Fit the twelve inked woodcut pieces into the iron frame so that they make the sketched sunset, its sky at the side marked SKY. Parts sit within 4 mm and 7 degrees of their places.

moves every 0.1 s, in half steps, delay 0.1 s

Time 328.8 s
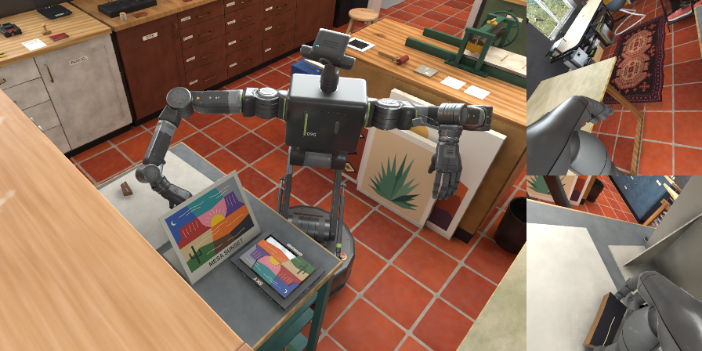C543 R425789511500600500599500489047t515504624i515588625m506544565r490541558l478541553e424705573 L640717479500600500514500599096t515512623i521394624m504394625r487393622l472396602e698702549

R499460498
R492434502
R485410507500498500500r500501499
R474390510500494500500
R470378511502488499500
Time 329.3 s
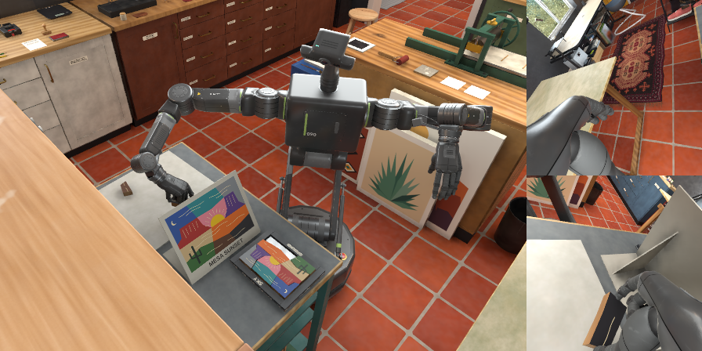C543 R422771513500600499600500491048t515504624i515588625m507545563r490542556l478542551e424705580 L640717479500600500514500599096t515512623i521394624m504394625r487393622l472396602e698702549

R476370509502484499500
R489366503502480501500
R513368494502472501500
R535378483502466501500
R547410477502468499500e498474459
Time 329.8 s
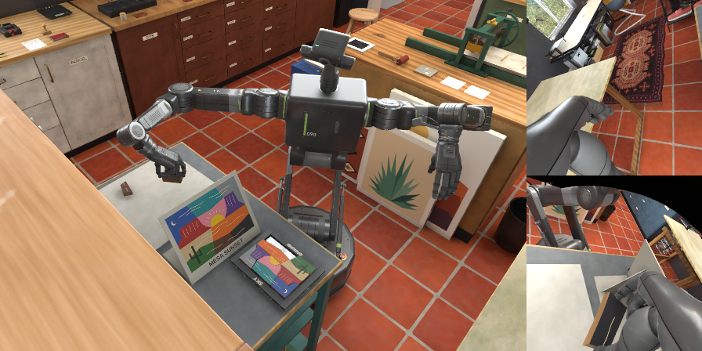C543 R422738513500600499599500512048t515504624i515588625m507545563r490542556l478542551e424702576 L640717479500600500514500599096t515512623i521394624m504394625r487393622l472396602e698702549

R551442476502472499500e500474465
R552460478502476499500e501472470 Le499502498
R553462476500476500500
R575462465500470500500
R601466455500462500500
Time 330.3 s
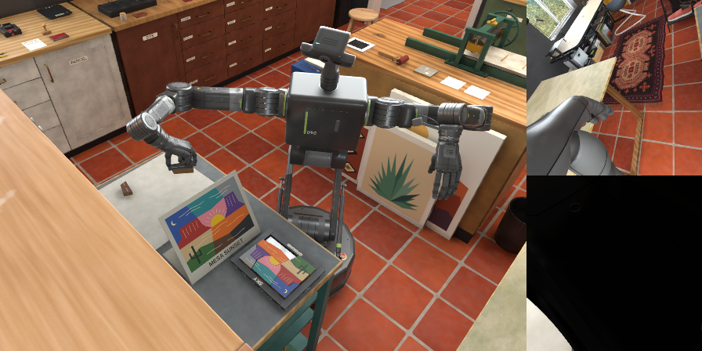C543 R436726507500600499593501536048t515504624i515588625m507545563r490542556l478542551e424695567 L640717479500600500514500599096t515512623i521394624m504394625r487393622l472396602e698702549

R618474449502458499500
R624482448501458498500e522440422
R624494448499458498500e532422419 Le499502502
R622500448498458501500e540430413
R622510448499454498500
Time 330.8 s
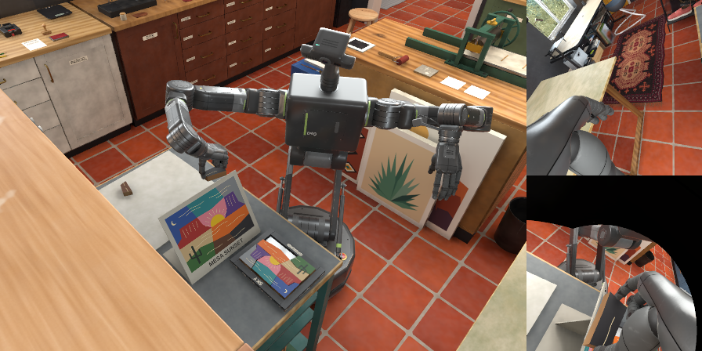C543 R468722494499600500573501568048t515504624i515588625m507545563r490542556l478542551e431681546 L641717479500600500514500599096t515512623i521394624m504394625r487393622l472396602e698702549

R620520447499448498500
R618532448499440498500e571482382
R613544451499436498500e582488385
R602558457499432498500e586504392
R589566463499428498500e587518402
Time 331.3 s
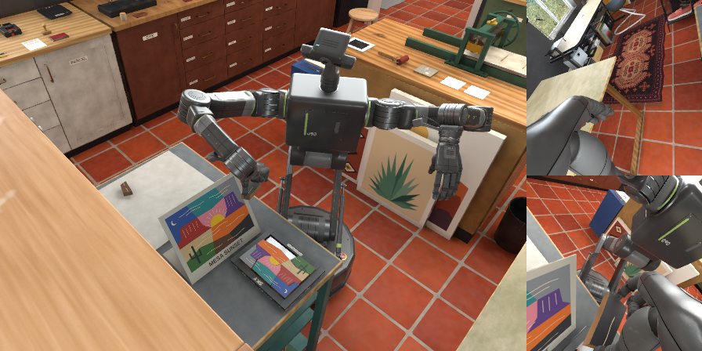C543 R498732481500600500527500596048t515504624i515588625m507545563r490542556l478542551e450677516 L641717479500600500514500599096t515512623i521394624m504394625r487393622l472396602e698703549

R574578469500426500500e586532418
R560584476498426501500e577538431
R545592482498426499500e567544444
R533594486498426499500e560538457
R520600492500428500500e548544467
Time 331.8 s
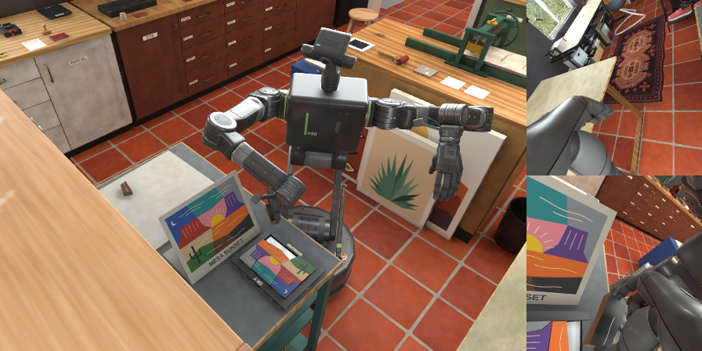C543 R513755475500600500462500592048t515504624i515588625m507545563r490542556l478542551e470687499 L641717479500600500514500599096t515512623i521394624m504394625r487393622l472396602e698702549

R513600496500430500500e542546473
R506590500499438498500e532542480
R501576502498448499500e521532487
R496556501498464501500
R497540503498474501500
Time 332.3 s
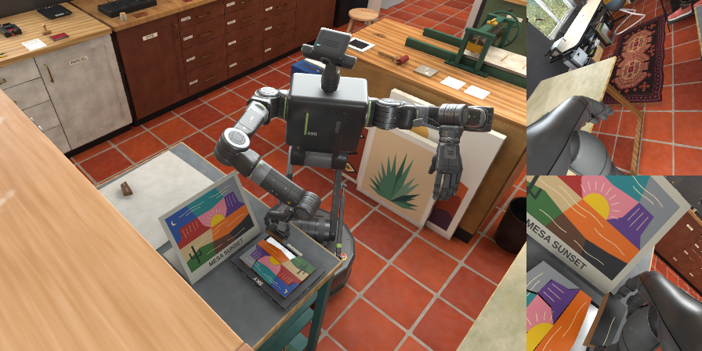C543 R515777474500600500421500562048t515504624i515588625m507545563r490542556l478542551e478697494 L641717479500600500514500599096t515512623i521394624m504394625r487393622l472396602e698702549

R499520502500486500500
hold
hold
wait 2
R497498503
R495498504
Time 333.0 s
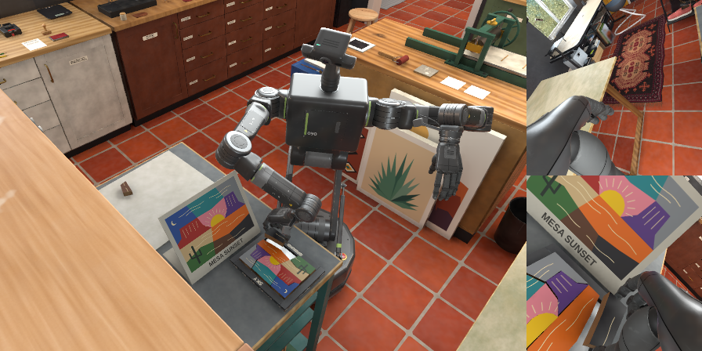C543 R515780475500600500418500557048t515504624i515588625m507545563r490542556l478542551e478698494 L641717479500600500514500599096t515512623i521394624m504394625r487393622l472396602e698702549

hold
hold
hold
R499506502
R501514504499502498500
R501522504
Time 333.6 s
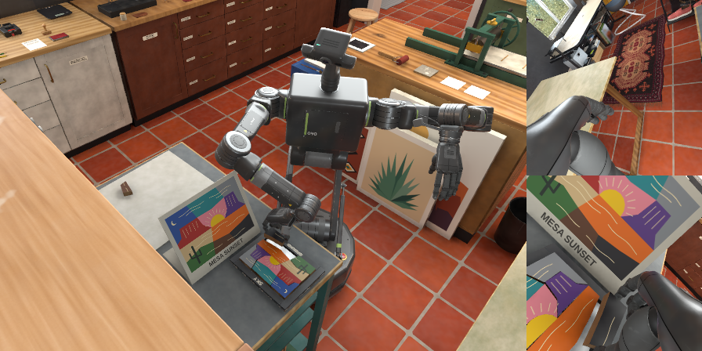C543 R515781475500600500418500557048t515504624i515588625m507545563r490542556l478542551e478699494 L641717479500600500514500599096t515512623i521394624m504394625r487393622l472396602e698702549

R498522501
R495516497
R492508494
R493504496
R496504499
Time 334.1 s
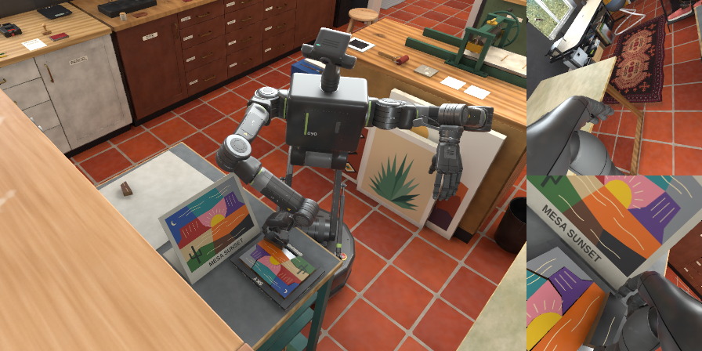C543 R514785474500600500418500558048t515504624i515588625m507545563r490542556l478542551e478702494 L641717479500600500514500599096t515512623i521394624m504394625r487393622l472396602e698702549

R498508501
R499512502
R499512502
R497508505
R497506505
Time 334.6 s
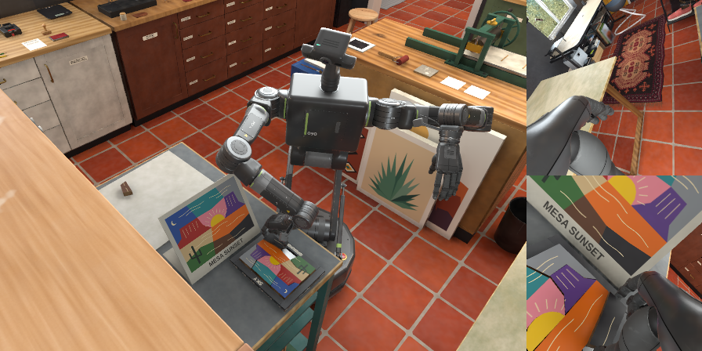C543 R514788474500600500418500558048t515504624i515588625m507545563r490542556l478542551e478703494 L641717479500600500514500599096t515512623i521394624m504394625r487393622l472396602e698702549

hold
R497500503
hold
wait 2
Rt501508500i500492500
Rt500501500i500499500
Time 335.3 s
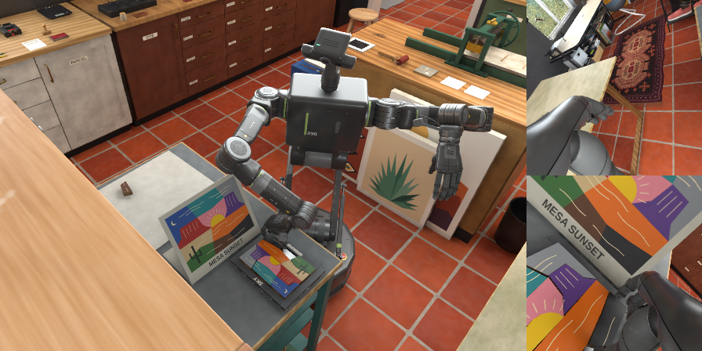C543 R514789475500600500418500558048t515504624i515588625m507545563r490542556l478542551e478704494 L641717479500600500514500599096t515512623i521394624m504394625r487393622l472396602e698702549

Rt500499500i500501500
Rt500499500i500502500
Rt500498500i500502500
Rt500497500i500503500
Rt500492500i500509500m500499504r500500503l500499503
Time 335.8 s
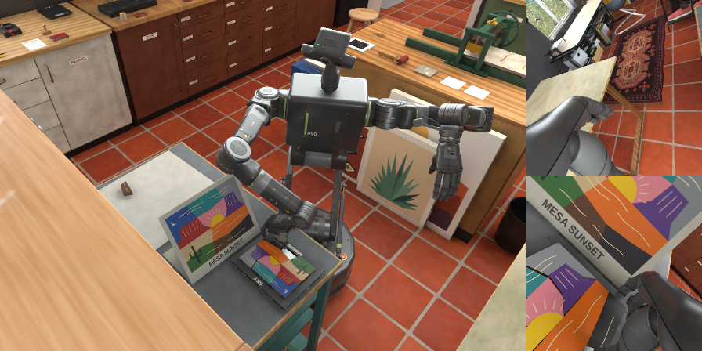C543 R514789475500600500418500558052t515501624i515590625m507545563r490542556l478542551e478704494 L641717479500600500514500599096t515512623i521394624m504394625r487393622l472396602e698702549

Rt500490500i500511500m500499506r500499504
Rt500493500m500500506r500497505l501498506
Rm500500506r500499505l500499503
Rm500500505r500500504l500500503
Rm500499504r500501503l500500502
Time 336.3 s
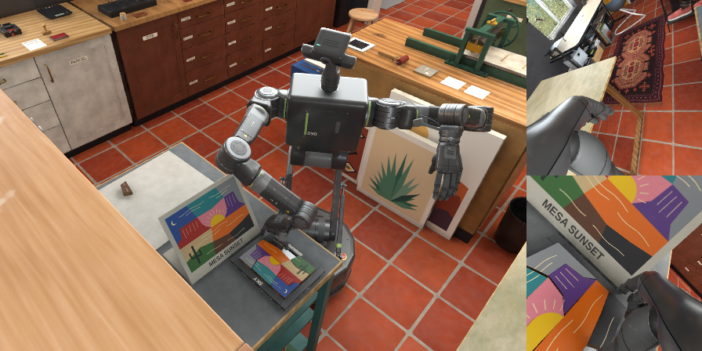C543 R514789475500600500418500558067t515491624i515602625m507544571r490540562l478540556e478704494 L641717479500600500514500599096t515512623i521394624m504394625r487393622l472396602e698702549

Rr500500502
Rm500500501r500500502
R500490500m500500501l501500501
R500472500r500500501e502478499
R498448501500506500500
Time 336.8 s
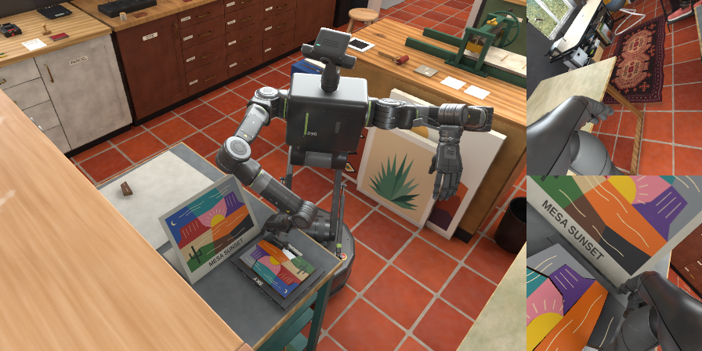C543 R514785475500600500418500558066t515491624i515602625m506543574r490540566l479540559e478702494 L641717479500600500514500599096t515512623i521394624m504394625r487393622l472396602e698702549

R499428502500516500500l500499501
R499410502500534500500
R498398501500552500500e483452512
R492392502500566500500e474448518
R487392506500572500500e464452526
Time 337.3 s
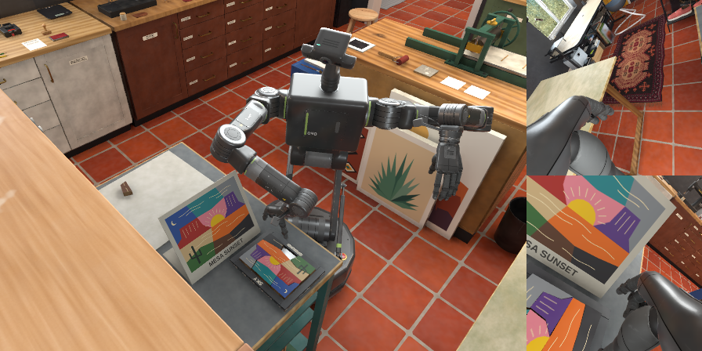C543 R513761475500600499448501586066t515491624i515602625m506543574r490540566l479539560e472690497 L641717479500600500514500599096t515512623i521394624m504394625r487393622l472396602e698702549

R478398511502574499500e454458533
R469406516502576499500e447462539
R462418518500574500500e441464547
R456424520500574500500e436470557
R449432524502576499500e432476565
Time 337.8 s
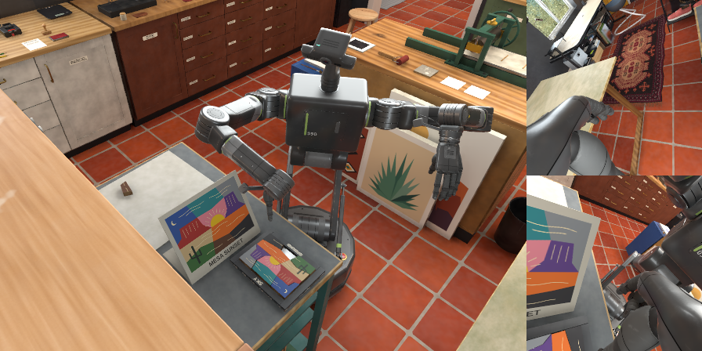C543 R504738479500600500513500599066t515491624i515602625m506543574r490540566l479539560e458680508 L641717479500600500514500599096t515512623i521394624m504394625r487393622l472396602e698702549

R444440528502576499500e428482574
R436450530500574500500e426490585
R432452531500574500500e427494595
R425460535500576500500e429504603
R421466536500574500500e435510610
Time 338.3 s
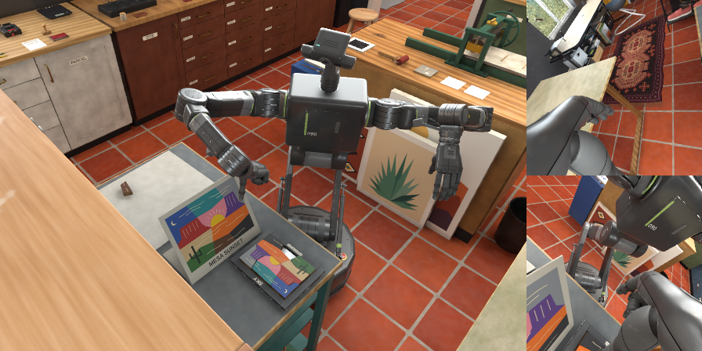C543 R489727485500600500568500573066t515491624i515602625m506543574r490540566l479539560e439678531 L641717479500600500514500599096t515512623i521394624m504394625r487393622l472396602e698703549

R416474540500574500500e441524614
R412478541500574500500e448536618
R406484543500574500500e457546620
R403490544500574500500e468552616
R399496545502574499500
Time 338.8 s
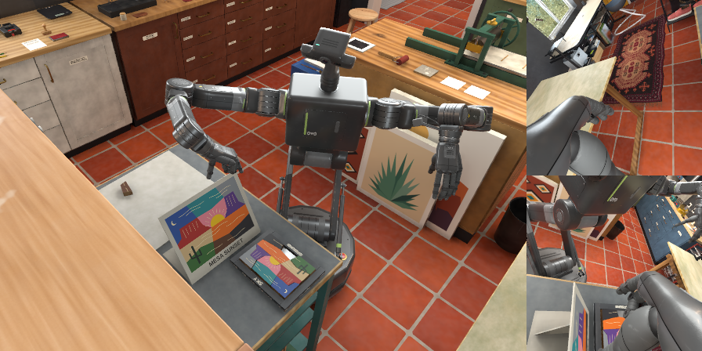C543 R466722496500600499599500515066t515491624i515602625m506543574r490540566l479539560e426688561 L641717479500600500514500599096t515512623i521394624m504394625r487393622l472396602e698702549

R399502545502574499500
R397508546500574500500
R397514546501574502500
R397522546501574502500
R397528546501576502500
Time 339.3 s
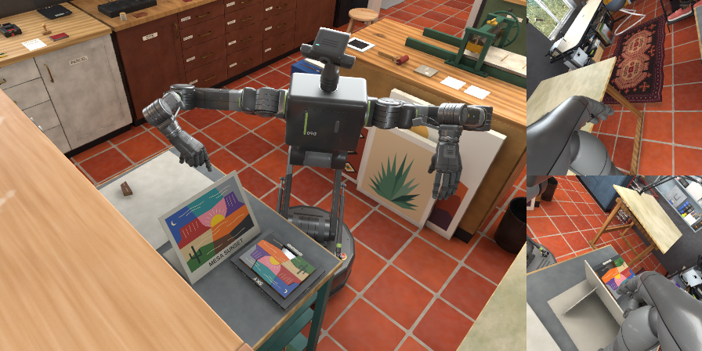C543 R439725508501600500587499450066t515491624i515602625m506543574r490540566l479539560e425708586 L640717479500600500514500599096t515512623i521394624m504394625r487393622l472396602e698703549

R399534545501574502500e524574560
R398540543501574502500
R400546541501574502500
R398552543502574501500
R400556543501574502500e530540545
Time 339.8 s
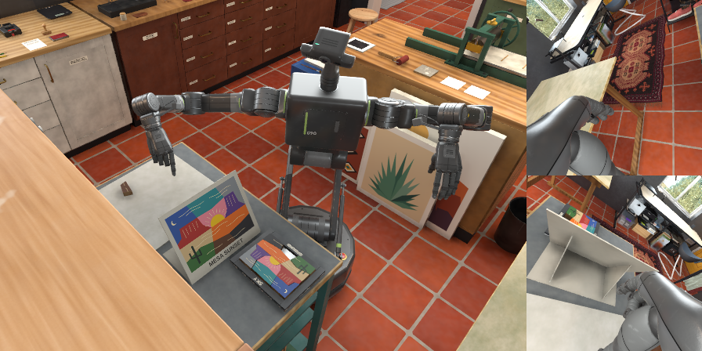C543 R412737519501600500536499407066t515491624i515602625m506543574r490540566l479539560e432723600 L640717479500600500514500599096t515512623i521394624m504394625r487393622l472396602e698702549

R400562543501574502500e531540539
R400566543501574502500e527530534
R400572541501574502500e526524530
R401576540501574504500e522522523
R403578540503574503500e517520514
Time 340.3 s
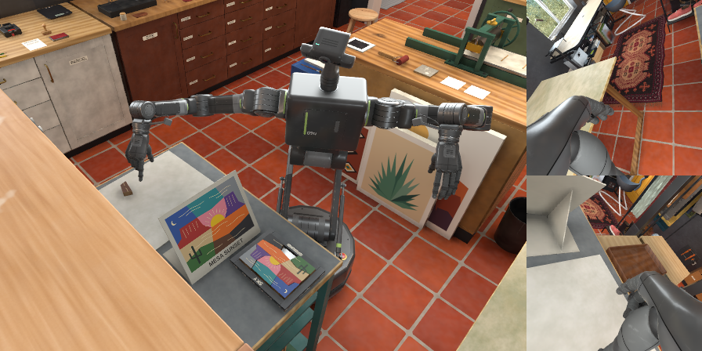C543 R386755531501600499470500405066t515491624i515602625m506543574r490540566l479539560e439732609 L640717479500600500514500599096t515512623i521394624m504394625r487393622l472396602e698702549

R405580539503572503500e511514507
R409578538501568502500e504510499
R418572533501560504500e500510492
R433560527501550504500
R449548518501538504500
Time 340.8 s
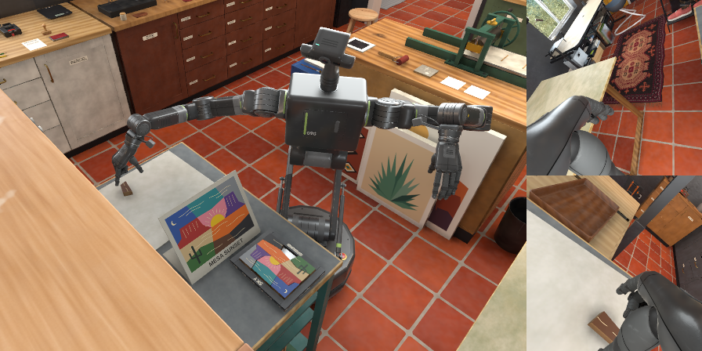C543 R363776541501600499421501439066t515491624i515602625m506543574r490540566l479539560e440735608 L640717479500600500514500599096t515512623i521394624m504394625r487393622l472396602e698703549

R464534511501528502500
R476518505501516502500
R490506501501508502500
hold
R501496498
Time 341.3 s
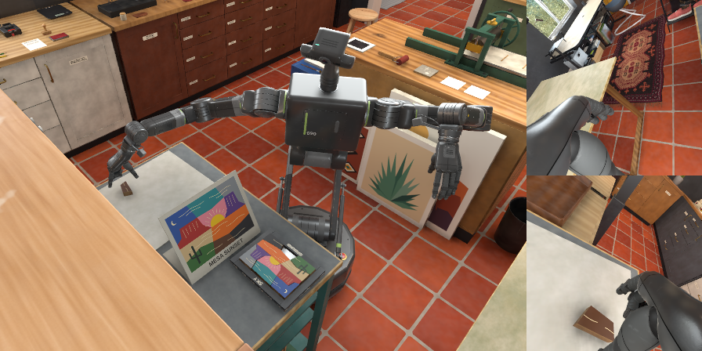C543 R359780543501600499415500448066t515491624i515602625m506543574r490540566l479539560e439735606 L640717479500600500514500599096t515512623i521394624m504394625r487393622l472396602e698703549

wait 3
R503498495
hold
R503496495
hold
hold
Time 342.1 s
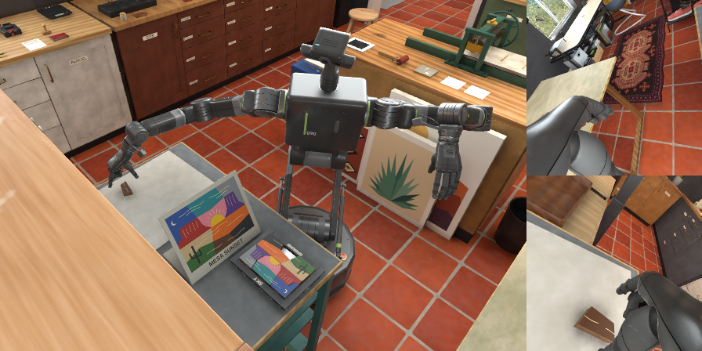C543 R359780542500600499415500448066t515491624i515602625m506543574r490540566l479539560e439735606 L640717479500600500514500599096t515512623i521394624m504394625r487393622l472396602e698703549

R500514500t500503500i500497500
R500528500t500508500i500491500
R502536499t500512500i500487500e505516494
R501534498t500512500i500488500
R501528498t500512500i500487500
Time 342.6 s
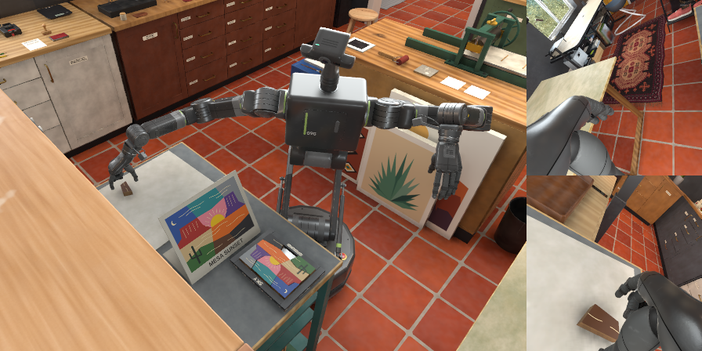C543 R359785542500600499415500448051t515501624i515590625m506543574r490540566l479539560e439737605 L640717479500600500514500599096t515512623i521394624m504394625r487393622l472396602e698702549

R501518498t500513500i500487500
Rt500512500i500494500
Rt500504500i500495500
R500498500t500502500i500497500
Rt500502500
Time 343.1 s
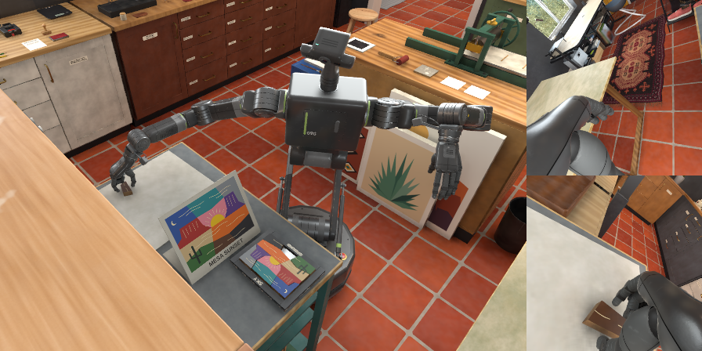C543 R359789542500600499415500448030t515516624i515577625m506543574r490540566l479539560e440738605 L640717479500600500514500599096t515512623i521394624m504394625r487393622l472396602e698703549

Rt500501500
Rt500501500i500498500
Rt500506500i500493500
Rt500511500i500488500
Rt500512500i501489500
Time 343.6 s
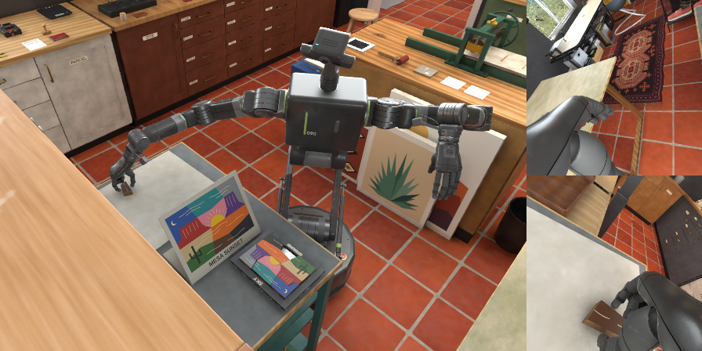C543 R359789542500600499415500448020t515522625i515569625m507543574r490540566l479539560e440737605 L640717479500600500514500599096t515512623i521394624m504394625r487393622l472396602e698703549

Rt500510500i500495500
Rt500502499i500496499
Rt500507497i501490497m500500498r500500498l500501498
Rt501512496i502485495m500500497r500500497l501500497
Rt501514496m500500497l501501497
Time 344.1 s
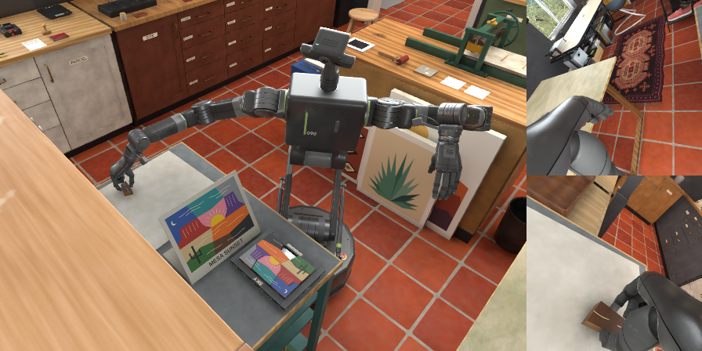C543 R359789542500600499415500448016t515524624i515565625m507543573r490540564l479539558e440737605 L640717479500600500514500599096t515512623i521394624m504394625r487393622l472396602e698703549

Rt501516496i502486496m500500497r500500497l501501497
Rm500500497r500500497
Rm500500497l500500498
Rt502515497m500500497r500500497l500500498
hold
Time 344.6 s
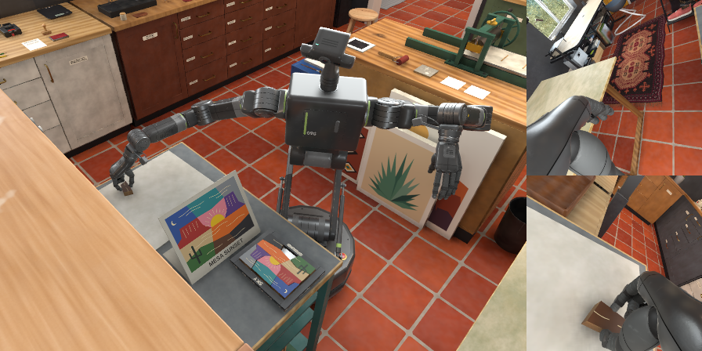C543 R359789542500600499415500448015t515525624i515566625m507544568r490540560l479540554e440737605 L640717479500600500514500599096t515512623i521394624m504394625r487393622l472396602e698703549

Rm500500497r500501497l500501498
hold
R502496499m500500497r500501498l500501498
R502480499
R503460497
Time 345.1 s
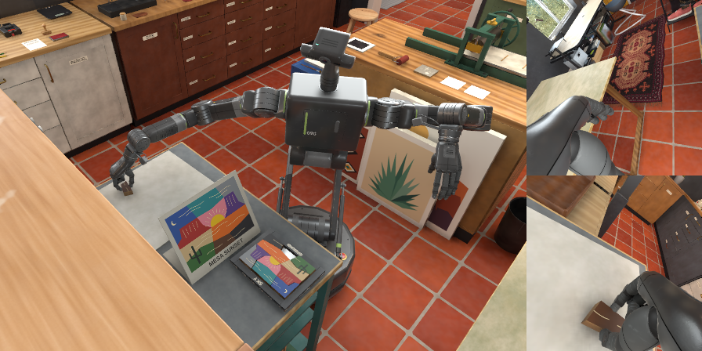C543 R359788542500600499415500448015t515525624i515566625m507544564r490541557l478541551e440737605 L640717479500600500514500599096t515512623i521394624m504394625r487393622l472396602e698703549

R515436489m500501499r499501499
R536422481e503488516
R562412469e508494519
R581408459502498499500e507496515
R592408453e501490510
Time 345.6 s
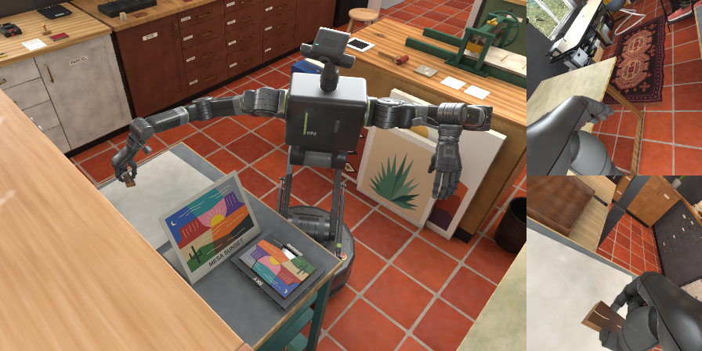C543 R370768537500600499415499447015t515525624i515566625m507545563r490542556l478541551e440735609 L640717479500600500514500599096t515512623i521394624m504394625r487393622l472396602e698703549

R594412453502498499500e497490503
R596416452e491486497
R600418451499496498500e486484488
R601420448e479478479
R603422448e472470469
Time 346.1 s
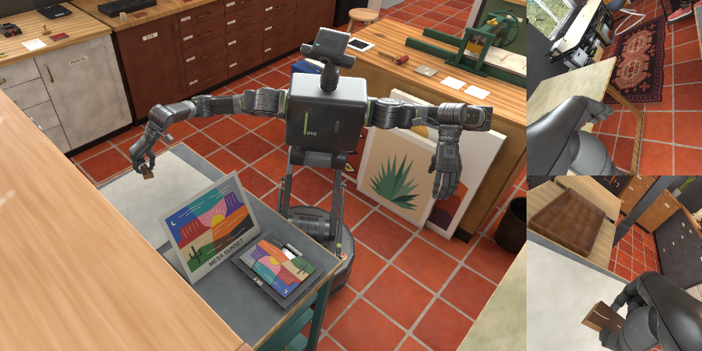C543 R395747526499600499416499446015t515525624i515566625m507545563r490542556l478541551e438731608 L640717479500600500514500599096t515512623i521394624m504394625r487393622l472396602e698702549

R605428445501496498500e465462460
R607434445e463456453
R610438444e461446441
R612442443501496498500e461438432
R614450442
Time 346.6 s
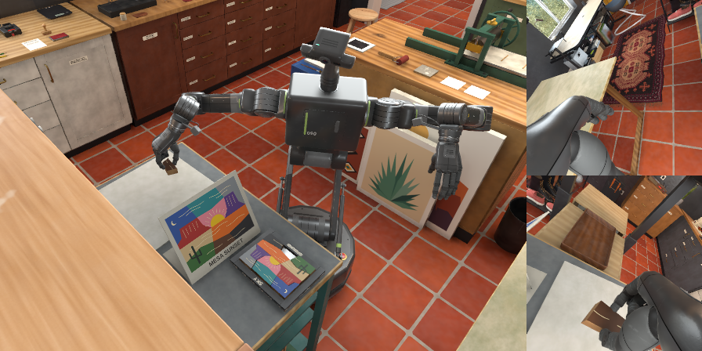C543 R423730513500600500417499444015t515525624i515566625m507545563r490542556l478541551e429719595 L640717479500600500514500599096t515512623i521394624m504394625r487393622l472396602e698702549

R618456441500496500500
R622464440
R622474440501496498500
R621484438501496498500
R621494438e514390387
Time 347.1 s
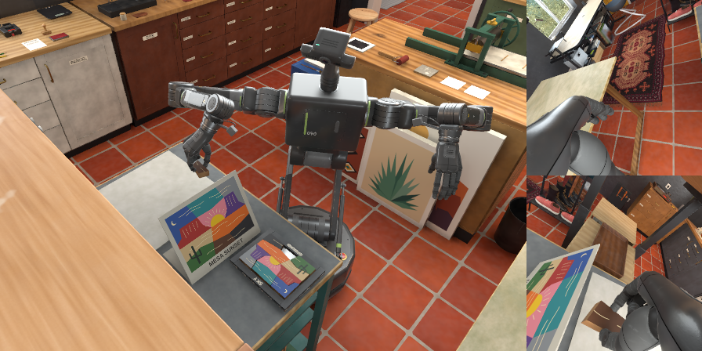C543 R454722498499600500419499441015t515525624i515566625m507545563r490542556l478541551e424693571 L641717479500600500514500599096t515512623i521394624m504394625r487393622l472396602e698703549

R622502440499496498500e534394379
R620508441e546408377
R620520441499496498500e559428371
R618528441e572442372
R615540444499496498500e579462376
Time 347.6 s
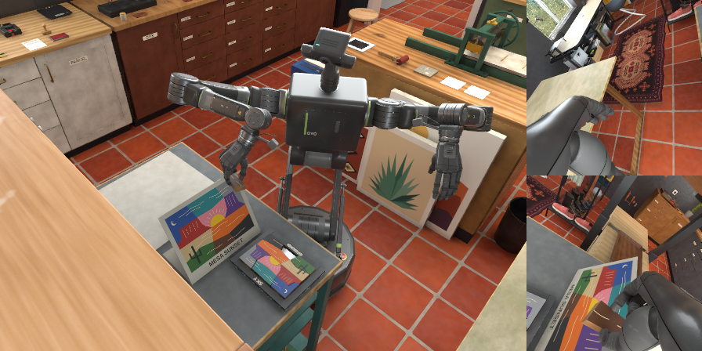C543 R489727482499600500421499439015t515525624i515566625m507545563r490542556l478541551e438671538 L641717479500600500514500599096t515512623i521394624m504394625r487393622l472396602e698703549

R611550445499496498500e584478383
R604562450499496498500e590496389
R597576454499496498500
R585588457499496498500
R576598460499496498500
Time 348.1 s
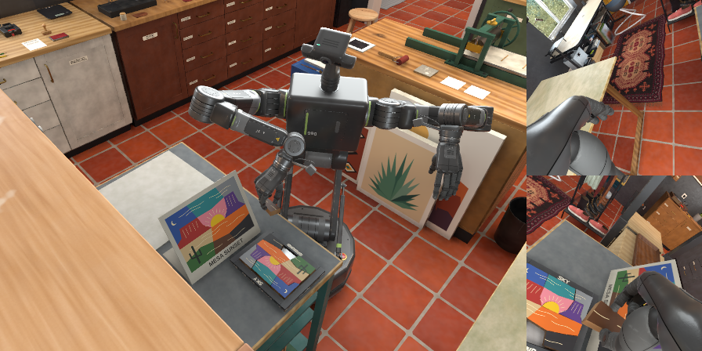C543 R513744471500600500422500437015t516525624i515566625m507545563r490542556l478541551e461671510 L641717479500600500514500599096t515512623i521394624m504394625r487393622l472396602e698702549

R565608466
R555614473498496499500t500515496r500501499e566568440
R540610480e557564453 Le502496501
R529600485e544564466
R517574488498498501500e529550479
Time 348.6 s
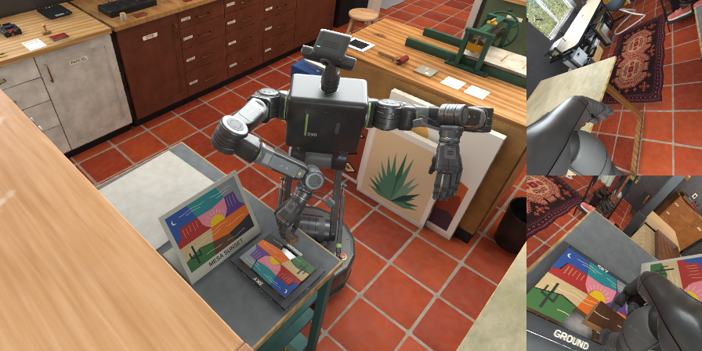C543 R527772464500600500424500435015t515525624i515566625m507545563r490543556l478541551e478688496 L641717478500600500514500599096t515512623i521394624m504394625r487393622l472396602e698702549

R509556495500498500500e519540486
R503526497e511516495
hold
hold
hold
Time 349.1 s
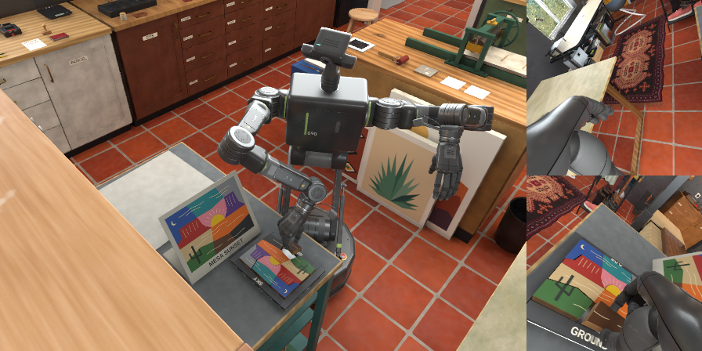C543 R529779464500600500424500434015t515525624i515566625m507545563r490543556l478541551e480693494 L641717479500600500514500599096t515512623i521394624m504394625r487393622l472396602e698702549

hold
R498498501
R496498501
R497498503
R497498503
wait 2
R498508501500502500500
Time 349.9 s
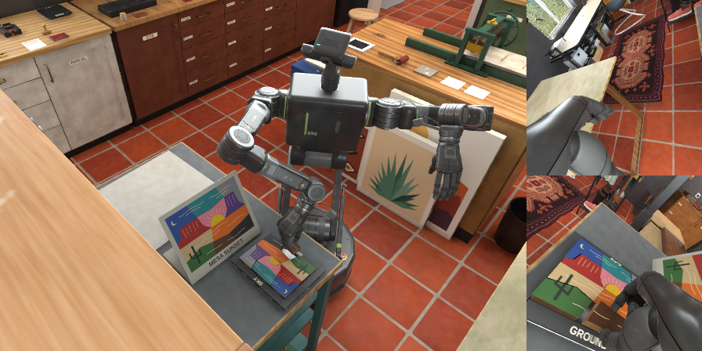C543 R528779464500600500424500434015t515525624i515566625m507545563r490543556l478541551e480693494 L641717479500600500514500599096t515512623i521394624m504394625r487393622l472396602e698702549

R498516501500504500500
R498524501
R496522501e498528499
R493518496e488530502
R486508490e485522505
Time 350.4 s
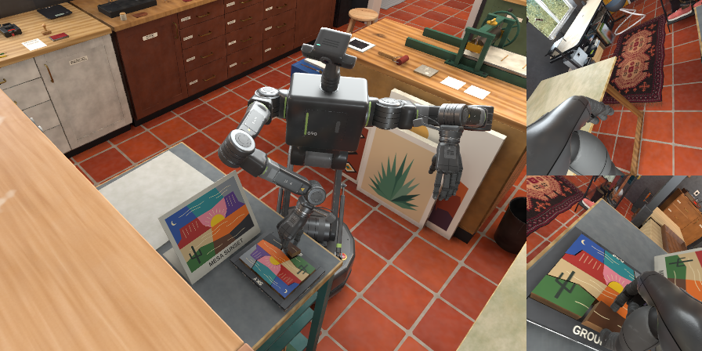C543 R528784464500600500423500436015t515525624i515566625m507545563r490543556l478541551e480699494 L641717479500600500514500599096t515512623i521394624m504394625r487393622l472396602e698702549

R489504491e490512503
hold
R499504502
R499504502
hold
